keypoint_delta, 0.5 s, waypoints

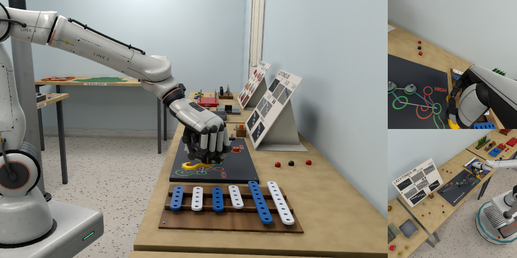R 43 328 941, 7 100 -2, 89 -7 -45, 0, tips 24 52 154, 26 78 156, 9 62 94, -14 59 84, -31 58 76. Base. Camera 372, 0 24 97, 100 -1 0

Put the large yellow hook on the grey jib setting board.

R473500523495501501493502497t501502499i500499499m500500500r500500500l501500500 B500500500
